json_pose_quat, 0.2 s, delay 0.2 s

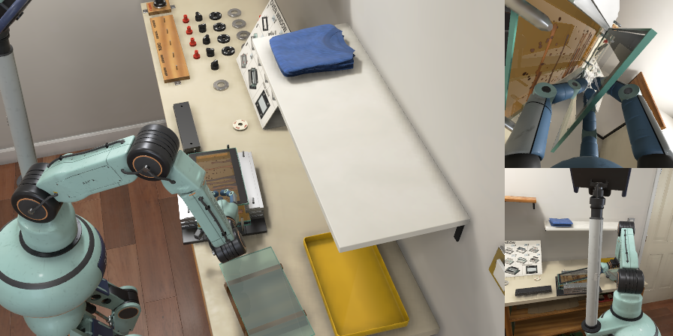R 440 35 112, 7 95 -31, 2 31 95, 6, tips 0 -10 145, 9 7 147, -9 7 147. Base. Camera 296 -1136 1491, 14 67 -73, 97 -24 -3
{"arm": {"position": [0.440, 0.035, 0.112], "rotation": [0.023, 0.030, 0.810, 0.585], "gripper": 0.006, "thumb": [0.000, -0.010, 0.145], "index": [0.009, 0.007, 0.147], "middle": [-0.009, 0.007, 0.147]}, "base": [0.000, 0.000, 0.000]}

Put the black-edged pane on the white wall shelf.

{"arm": {"position": [0.440, 0.038, 0.127], "rotation": [0.030, 0.030, 0.750, 0.660], "gripper": 0.000, "thumb": [0.000, -0.001, 0.144], "index": [0.002, -0.003, 0.142], "middle": [0.000, -0.003, 0.142]}}
